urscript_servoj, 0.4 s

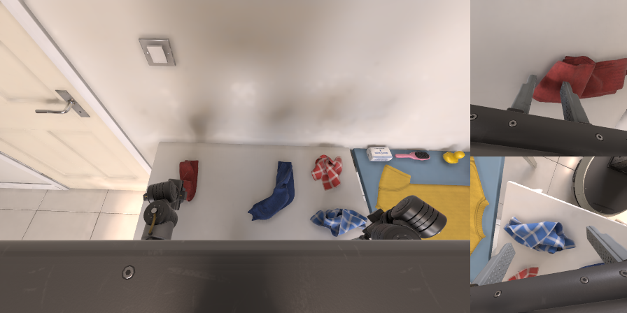R joints -15 -6 35 127 11 -112 -76, 235 -421 930, 0 0 -100, -51 86 0, 110. L joints -9 -7 1 94 8 -67 72, 408 225 791, 31 -4 -95, 94 -12 31, 38. Torso joints 940. Base. Head 0 60. Camera 117 0 1619, 50 0 -87, 0 -100 0
servoj([-0.2580, -0.1005, 0.6195, 2.2165, 0.1875, -1.9520, -1.3338]) # right
rq_move(0) # right
servoj([-0.1618, -0.1180, 0.0212, 1.6448, 0.1440, -1.1638, 1.2497]) # left
rq_move(168) # left
set_torso([0.940])
set_base([0.000, 0.000, 0.0000])
set_head([-0.0005, 1.0463])

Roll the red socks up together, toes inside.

servoj([-0.2581, -0.1004, 0.6190, 2.2167, 0.1871, -1.9521, -1.3328]) # right
servoj([-0.1590, -0.1207, 0.0280, 1.6263, 0.1375, -1.1477, 1.2496]) # left
set_base([0.000, 0.000, 0.0001])
